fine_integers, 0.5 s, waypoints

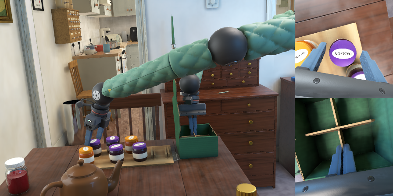R 691 93 59, -1 30 -95, 100 5 1, 2. L 1100 156 75, 32 -15 -94, -42 -91 0, 68. Base. Camera 803 1382 519, 5 -97 -23, -100 -4 -7
69060,9288,5879,-20036,-21123,-3119,166,109961,15592,7514,29459,-6437,5355,6796,0,0,0

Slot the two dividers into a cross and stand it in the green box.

69017,9281,5511,-20043,-21127,-3119,1566,109963,15552,7549,29449,-6430,5327,4296,5,-3,-2
